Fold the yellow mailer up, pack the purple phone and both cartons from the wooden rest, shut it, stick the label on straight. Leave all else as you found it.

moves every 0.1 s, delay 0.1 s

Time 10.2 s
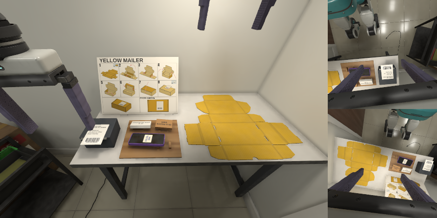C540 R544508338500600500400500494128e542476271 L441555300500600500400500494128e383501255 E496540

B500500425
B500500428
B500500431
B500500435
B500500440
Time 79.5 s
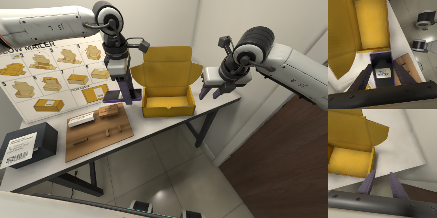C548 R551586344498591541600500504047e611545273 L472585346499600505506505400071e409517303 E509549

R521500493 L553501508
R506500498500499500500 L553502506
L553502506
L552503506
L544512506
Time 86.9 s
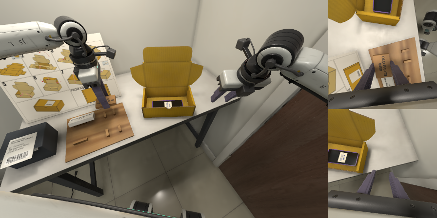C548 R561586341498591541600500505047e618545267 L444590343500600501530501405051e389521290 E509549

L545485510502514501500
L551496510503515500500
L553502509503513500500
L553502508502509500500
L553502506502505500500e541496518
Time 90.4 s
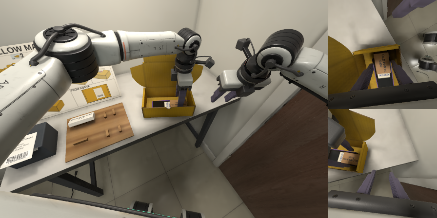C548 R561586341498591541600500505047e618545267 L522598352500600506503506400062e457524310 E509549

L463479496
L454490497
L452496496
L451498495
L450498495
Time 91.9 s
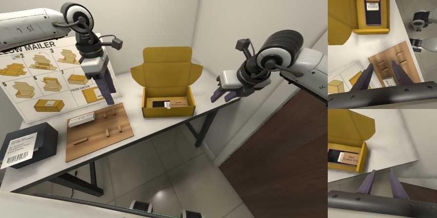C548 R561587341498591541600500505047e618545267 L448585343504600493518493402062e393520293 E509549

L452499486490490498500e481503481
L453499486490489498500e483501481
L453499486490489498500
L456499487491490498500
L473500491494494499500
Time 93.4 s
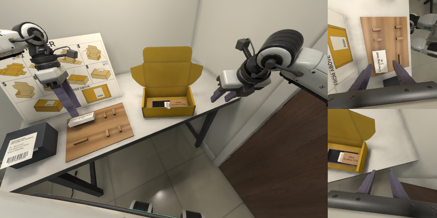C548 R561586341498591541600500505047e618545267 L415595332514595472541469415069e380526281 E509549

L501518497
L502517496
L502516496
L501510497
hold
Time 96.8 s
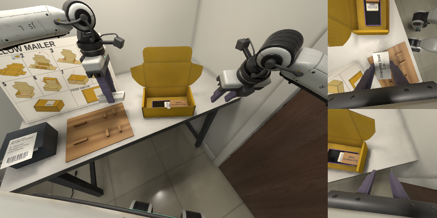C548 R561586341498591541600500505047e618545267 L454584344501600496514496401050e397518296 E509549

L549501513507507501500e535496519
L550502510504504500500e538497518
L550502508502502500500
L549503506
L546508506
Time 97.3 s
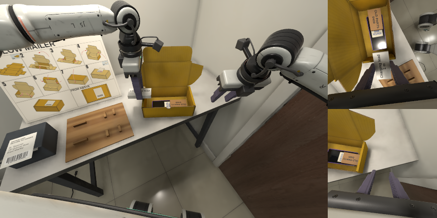C548 R561586340498591541600500505047e618545267 L482585350499600505503505400050e418515306 E509549

L540514505
L524523503
L509530502
L501531501501500499500
L500527501
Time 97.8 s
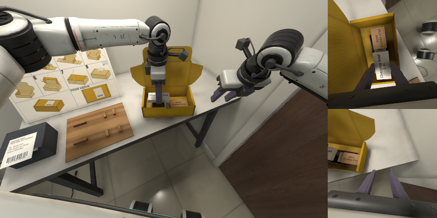C548 R561586341498591541600500505047e618545267 L499595351499600505503505400050e434521311 E509549

L500521501
L500515501
L500508500
hold
hold
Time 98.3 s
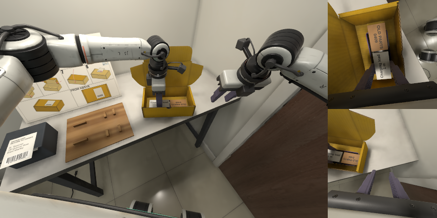C548 R561586341498591541600500505047e618545267 L499606352500600506503506400050e434526311 E509549

hold
L500499501500500500510
hold
L500500500
hold
hold
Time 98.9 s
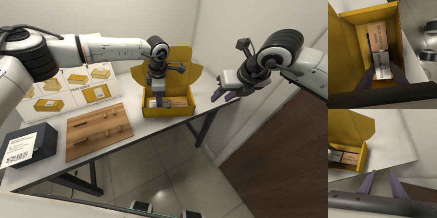C548 R561586341498591541600500505047e618545267 L499605352500600506503506400059e434526311 E509549

hold
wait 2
L500495500
L500486499
L500473497
L500460495
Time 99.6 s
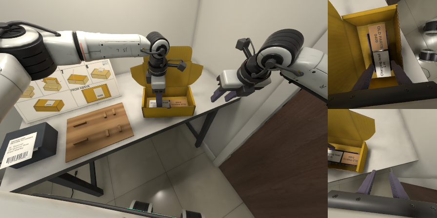C548 R561586341498591541600500505047e618545267 L499601352500600506503506400060e434525311 E509549

L499453495501501496500
L497454496502502491500e473479491
L494460499503502487500
L494466501504502485500
R491501503 L493470503504503482500
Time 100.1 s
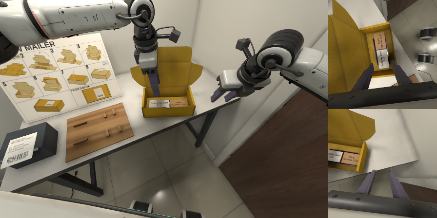C548 R561586341498591541600500505047e618545267 L497576350518598511502511401060e419515306 E509549

R474501509500501500500 L491469505505504478500
R462500513 L489467506506505475500
R458499513500501499500 L489466505507505474500
R463504513 L489465507507504474500
R469511515500501500500 L487464511506504475500
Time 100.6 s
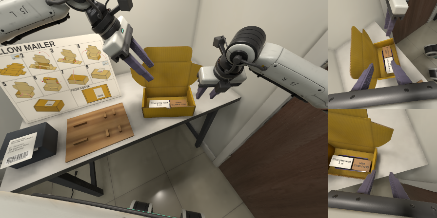C548 R544587346499592540600499504047e607545277 L492560353557580518501521402060e398521297 E509549

R479519515 L485468521505504480500
R490524514 L482475533503502488500
R497527513 L491488535501501495500
R500528512 L507504528
R500521509 L519516520
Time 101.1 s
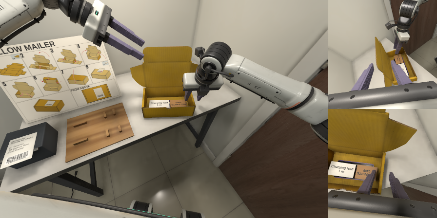C548 R536599354499592540600499503047e596549282 L485547367576562519502527404060e392527294 E509549

R500509505 L523520514e517503513
R500502501 L519516508e511502508
L509507503
hold
hold
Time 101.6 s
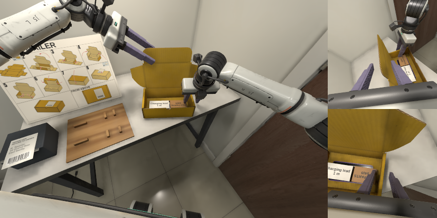C548 R537604356499592540600500503047e595552282 L494555372576562519502527404060e400530300 E509549

L500500500
hold
R500499500
R500499500
R500499500
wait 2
R500500500500500500460 L498501496502498500460
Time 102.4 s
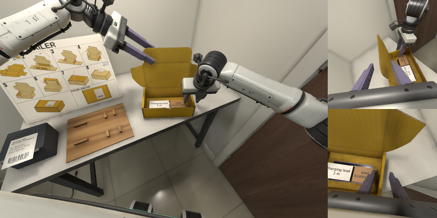C548 R537603356499591540600500503047e596551282 L494555372576562519502527404060e400529299 E509549

R500500500500500500460 L498501493504497500460
R500500500500500500460 L498501494503499500460
R500500500 L499501499502500500500
L500503506509500500500
R500500499500501500475 L500504512518500501460
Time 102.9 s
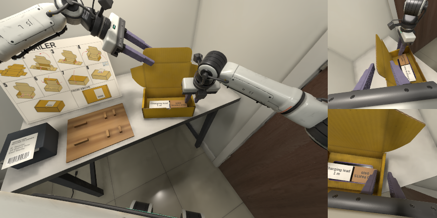C548 R537603356499592540600500503015e595551282 L493556371575561525505533406032e395531296 E509549

R502500496500502500500 L501508516522501501479
R503500494500503500500 L503514520522503501500
R503500492500503500500 L504522524522503502500
R503500491500503500500 L504524528522503501500
R503500491500503499500 L505532528520503500500
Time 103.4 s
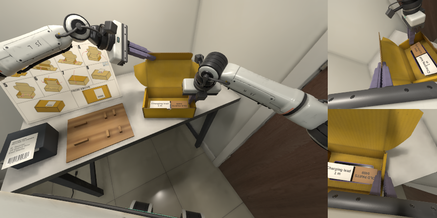C548 R537603353500592540600500499009e597552282 L495560379576549543501565424002e394536295 E509549

R503500492500504499500 L506538526517502500500
R504500492500504500500 L507544520515502500500
R504500492500504500500 L508543514513503499500
R503500493501505500500 L508529505507503499500
R503500493500505499500 L508511496501503500500
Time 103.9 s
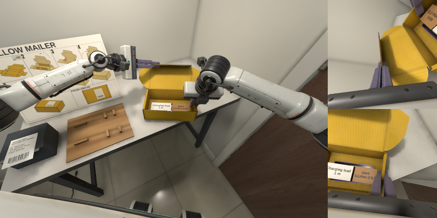C548 R539603348502592540600500494009e599553280 L498577392579532552497587450002e400555296 E509549

R504500493500505499500 L507489484499504500500
R504500493500505500500 L506474475498504500500
R503500492500505500500 L506468468498504500500e480476494
R503500492500505500500 L505470464499505500500e479477491
R502500493500505500500 L503475460500504500500
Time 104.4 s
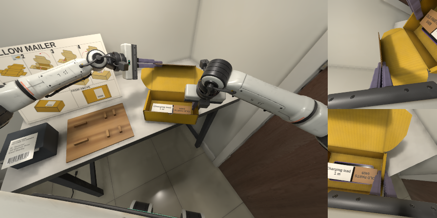C548 R540603344505591540599500487009e600553279 L501569383582531548494588452002e396549294 E509549

R502500493500505499500 L501479457501504499500
R502500492500504499500 L500486455502504499500
R502500492500504500500 L499491457503504499500
R502500495 L499495472
R501500498 L500497490
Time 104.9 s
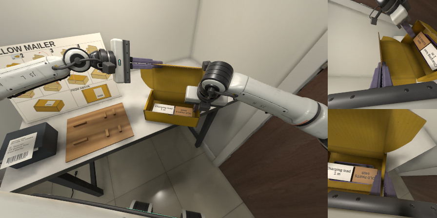C548 R541602339508591540598500480009e602554278 L501558358585529543492589456002e383541284 E509549

hold
hold
hold
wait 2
R500501499 L500498499
hold
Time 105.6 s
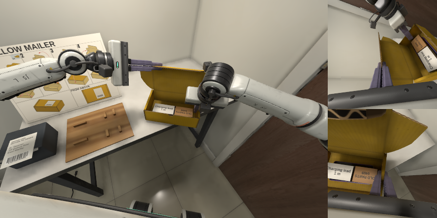C548 R541602339508591541598500480009e602554278 L501558357586530542491589456002e383541284 E509549

hold
R500501500 L500498500
hold
R500501500499501500540 L500498500500500499540
R500501499499501500540 L500498500500500499540
R501501499499501500540 L500498499501500499540
R501501499498500499540 L500498499501500499540
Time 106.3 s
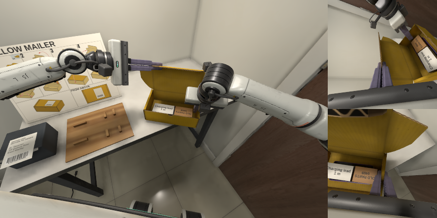C548 R541603339508591541598500479017e602554278 L501558357586530542491589455002e383541284 E509549

R500500500499500500527 L500501499500500499540
L500503500500500499529
hold
hold
L500500500
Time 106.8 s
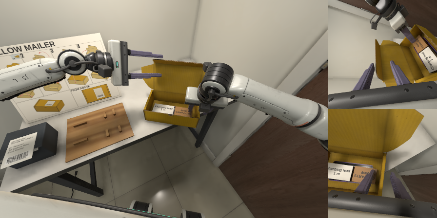C548 R541603339508591540598500479055e601554278 L501558357586529542492590456054e383542284 E509549

hold
R499491496 L491497496499500500500
R497475489 L476493488499499501500
R498465486500497499500 L467492485496499503500
R502466488499491499500 L469496490491498507500
R505473494499486499500 L476501496487497510500
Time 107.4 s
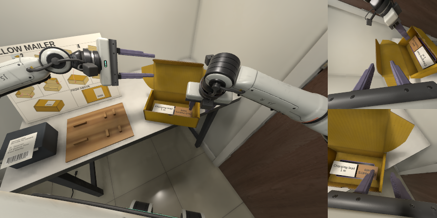C548 R541593335508591540598500481055e602550279 L492555353585532543491588453054e378539277 E509549

R507481498499484499500 L481505500486497511500
R508487501499483499500 L483507504485496511500
R508491503499482499500 L485509505482495513500
R510492504498480499500e508497494 L484510506480495515500e516484523
R512491504498477499500e514496489 L483511506479495516500
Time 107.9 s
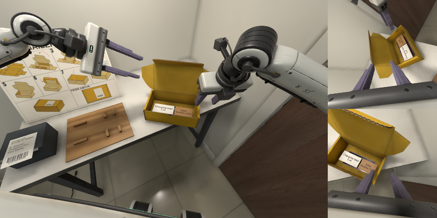C548 R544583334498592540599498512055e610545275 L481558354572560535478568430054e379534279 E509549

R513490505499475500500e516493487 L482511506479494517500
R513489505499474499500 L483512506479494517500
R513490505499473499500 L483513509478494517500
R513490506499472499500 L484512513478494517500
R513491505499474498500 L489510519482495514500
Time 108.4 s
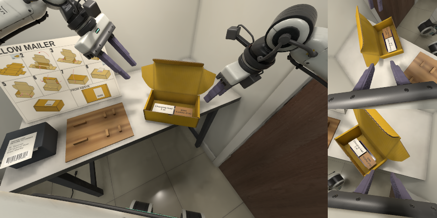C548 R552577337480593531580497560055e617541269 L471564358543590507472521406054e399522298 E509549

R511492505499478499500 L498507527489497509500
R509493504499480499500 L504506532494498506500
R510492505499478498500 L513508526497499504500
R512490506499475498500 L522513515
R513490509499474499500 L526517506
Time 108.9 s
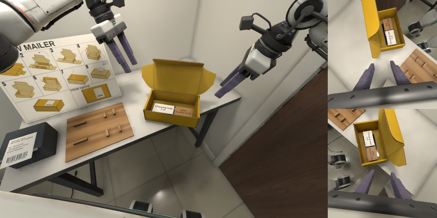C548 R557573339472594519550497586055e616539270 L472567371531595493475501403054e421519308 E509549

R514490514499474499500 L526517500
R512493524499479498500 L519512498
R508496536500486498500
R499502535500492499500 L501501500
R487510525
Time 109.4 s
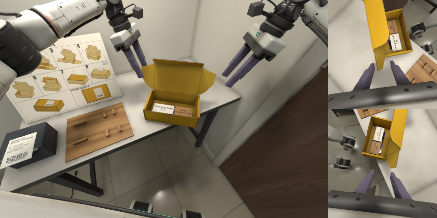C548 R564568350469595504511499599055e604531280 L482574371530595493475501403054e427522310 E509549

R479515516
R475516509
R480512505
R491506502
hold
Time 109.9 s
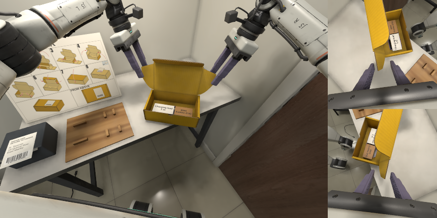C548 R554575358469595503508499600055e593531286 L482574371531595493475501403054e427522310 E509549

hold
hold
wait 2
L500501500
L500502500
hold
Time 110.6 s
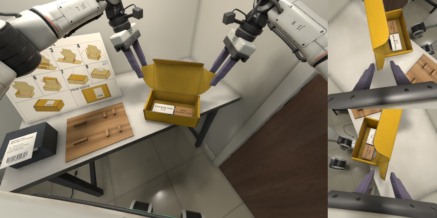C548 R554575359469595504508499600055e593532286 L482574371531595493475501403054e427522310 E509549

hold
hold
R499500491500498500460 L499500494500502500460
R499500484500497500460 L499500488500504500460
R500500488500498500460 L500499490500503500460
hold
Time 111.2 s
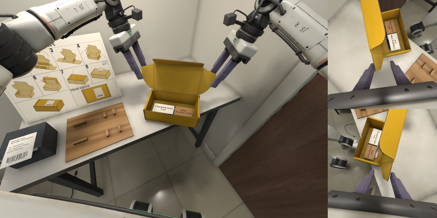C548 R553575355469595503506499600055e596533285 L482575369530595493472502404054e424523309 E509549

R499500499500500500460
R500500500500501500500 L500500500500498500467
R502500503501508500500 L501500497502487499500
R504500506503516500500 L502501494503476499500
R504500506504520500500 L503501492503471499500
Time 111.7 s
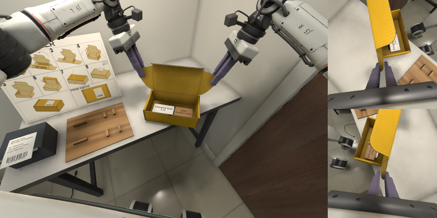C549 R553575355469595505511498599015e598534283 L482575367531595496479503402015e420523308 E509549

R504501507504520501500 L505500493503470498500
R503501507504520502500 L506501492503470497500
R502501507504520502500 L508501493503469497500
R502501507504520502500 L510501493503469497500
R502502508504520503500 L511502494503470496500
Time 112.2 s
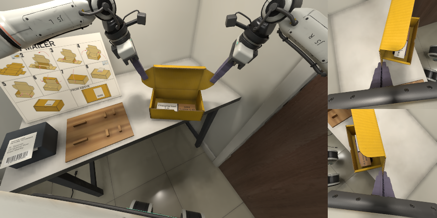C548 R555576358473593523547491588002e606537279 L485575363529593520536509407001e407522303 E509549

R501502508503519503500 L512502495503470496500
R500502508503519503500 L513502495503470496500
R500502508503520504500 L514503496503470496500e515491506
R500502508503520504500 L515503497503471495500
R500502509503519504500 L516503498503471495500
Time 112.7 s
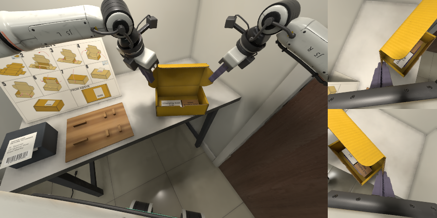C548 R556577362479590539576490564002e609540276 L491576360517590541581511442001e410518304 E509549

R499503510503519505500 L517503499504470495500
R499503510503519505500 L518503501504470495500
R499502510503519505500 L518503502504471494500
R498502511503519506500 L518503503504471494500
R499503512504518506500 L518503504505473495500
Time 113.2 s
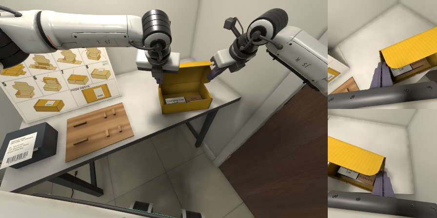C548 R555578368487586550595496532002e608543277 L501578360498585552600505496001e428517309 E509549

R503506510510509505500 L515506502511481497500
R507509508516499504500 L512510498517490501500
R510511507519495504500 L511512496518495504500
R510512508519495504500 L511513498518495505500
R509512509519496504500 L511513499519495505500e538509497
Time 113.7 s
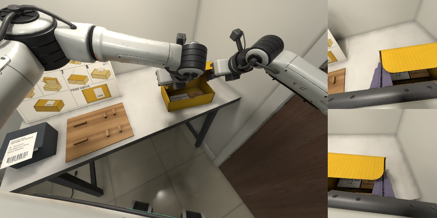C548 R557582373484571569598502521002e614551269 L508581361481571568596499527001e447519311 E509549

R509511509519496505500 L511514500519495505500e539514495
R509512510518495505500 L511514501518495505500
R508511511517496505500 L511513502517495505500
R505506507511498503500 L507508501511497504500
R502502502
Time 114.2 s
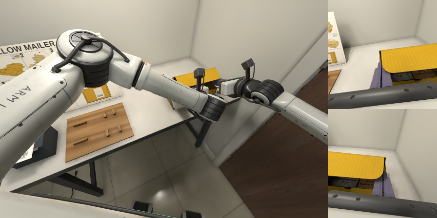C548 R562589378470541586595503532002e620563255 L515588361468541585593498536001e469528307 E509549

hold
hold
R500500501500501500540
R500500501500501500540
R500500501500501500540
